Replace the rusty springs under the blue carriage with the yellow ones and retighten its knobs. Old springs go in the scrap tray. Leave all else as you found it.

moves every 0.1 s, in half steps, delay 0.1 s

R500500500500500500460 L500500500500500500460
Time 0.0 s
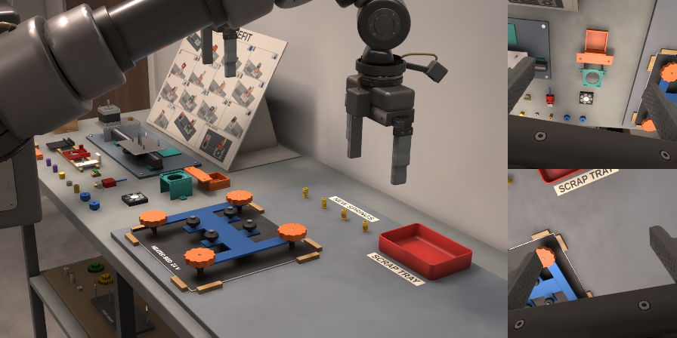C521 R546605517500600500540500409110e514522465 L484593623500600500541500409110e424510633

R492500500500494500460 L501502493500528500460
R477502500500488500460 L503504480500574500460
R465504498500482500460 L504506470500606500460e507484482
R460506497500480500500 L504508467500618500466e510490484
R453506496500480500500 L507510462500618500500e514500489
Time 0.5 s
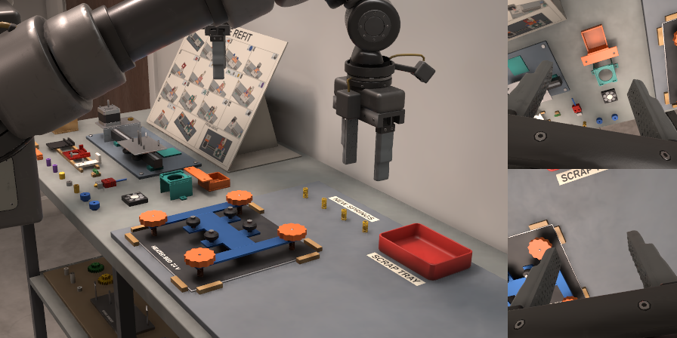C521 R541605517500600500549500413061e514521463 L485594619500600500490500400070e425509631

R445506498500480500500 L509514455500620500500e518500485
R438508500500480500500 L510516448500622500500e523506486
R434510498500480500500 L510518442500620500500
R432510497501480501500 L510520442500618500500
R435512497501480501500 L512520443499620499500
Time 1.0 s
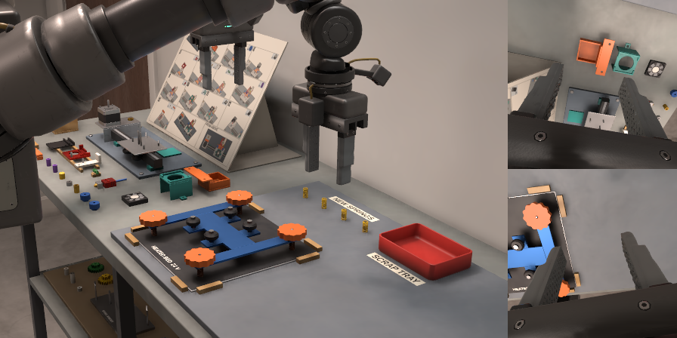C521 R527608517501600500563499422057e514520459 L487598607500600500410500457058e430509627

R435514497499480501500 L510522445499622499500
R434514498499480501500e497496503 L509524446500620500500e527508479
R434512498500480500500e497494506 L509526449501618499500e530508476
R434514498500478500500e499498507 L510528448500620500500e530504470
R436516498500480500500e500502511 L510528448500620500500e527498465
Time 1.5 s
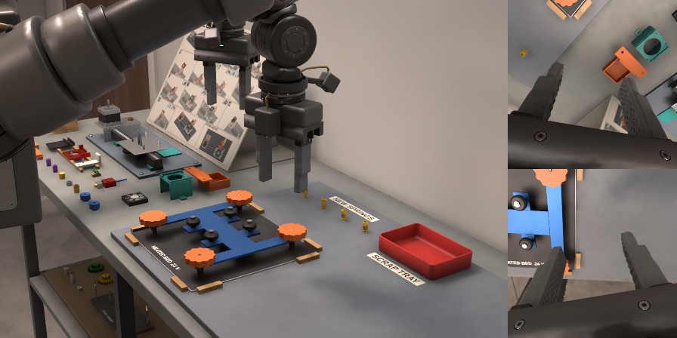C521 R510611516501600500575499434057e514519458 L490604594500600500417500556058e436510620

R435518497500480503500e499504516 L510532448500620500500
R436518498500480503500 L509534452499620499500e530516476
R436520498500480500500 L507536456499620499500e530520479
R438524500500480500500 L507540459500620500500
R438526500500480500500 L507544462501620499500e533526476
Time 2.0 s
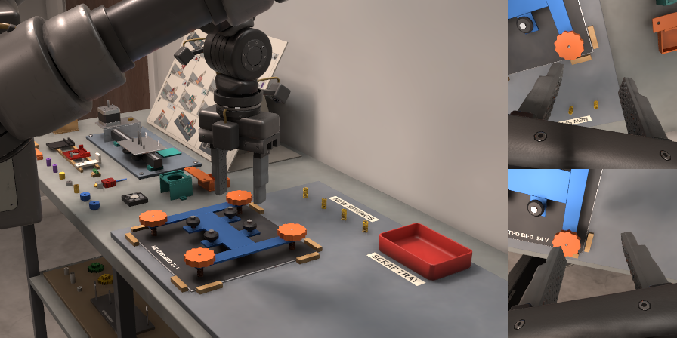C521 R494616516501600500586500449057e514520462 L492612582500600500506500600058e444512613

R442530498500480500500 L506548466500618500500e531532483
R443534497500480500500 L504552470500620500500e528538492
R455536500499480501500 L504546479499618499500e524532490
R466534500499480501500 L501538487499620499500e517530497
R477532500500478500500 L501532493500620500500e513524499
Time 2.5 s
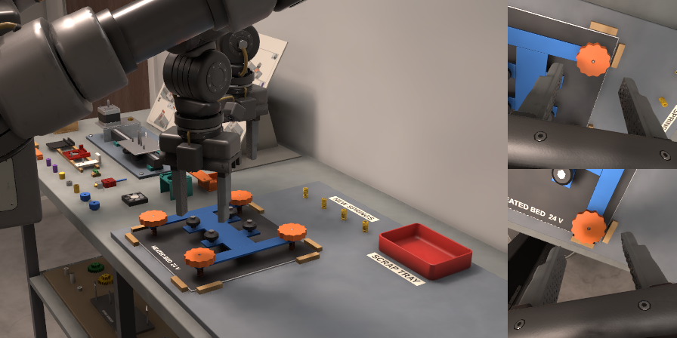C521 R481624515500600500593500464057e513524472 L493624574500600500588500547058e452519608

R487532499501480501500 L500530497500618500500e511526503
R493524499501484501500 L500522497500592500500e508524506
L501510499500548500500e504514507
L500502500
hold
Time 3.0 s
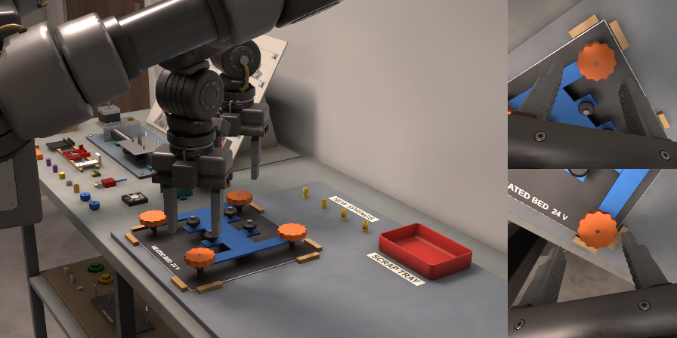C521 R479629515500600500597500477057e514529476 L493629573500600500597500476058e454525608

hold
hold
R501504499 L501504499
R507522499 L506520500
R513540499 L508540500
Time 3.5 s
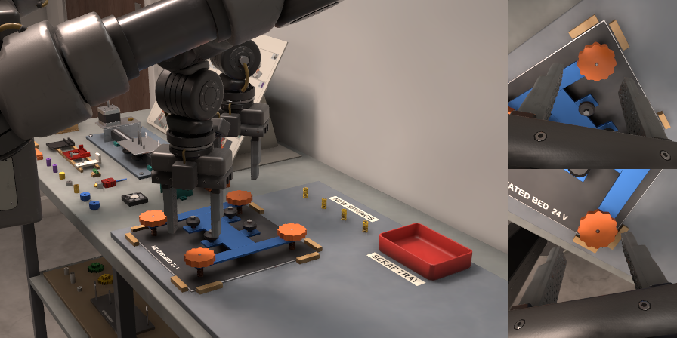C521 R479630515500600500597500477057e514529476 L493630574500600500597500476058e454525608

R511544500 L507546501
R506538500 L506540500
R500530500 L500530500
R497522500 L499522499500498497500
R497516500 L499516499
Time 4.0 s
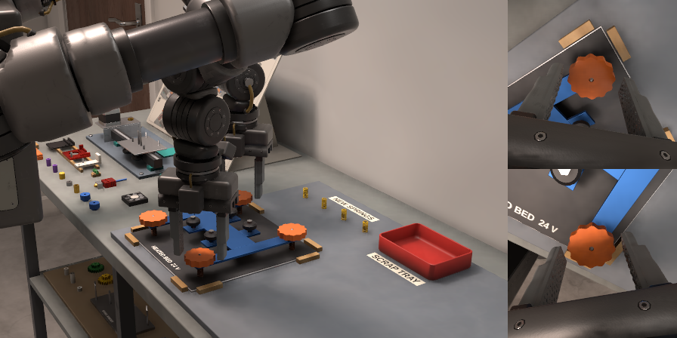C521 R481639515500600500597500476057e517538477 L495639574499600500597501476058e457532608

R500510500 L500512500e501516507
hold
R500502500
hold
R499500499
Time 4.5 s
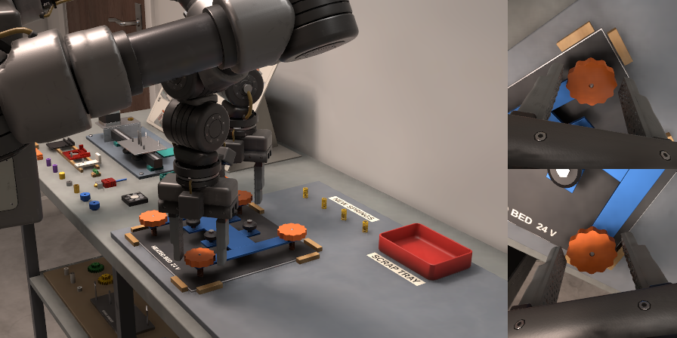C521 R481641515500600500597500476057e517540478 L495641574501600500597499477058e458535609

hold
R500500500500500500480 L500500500500500500480
hold
hold
hold
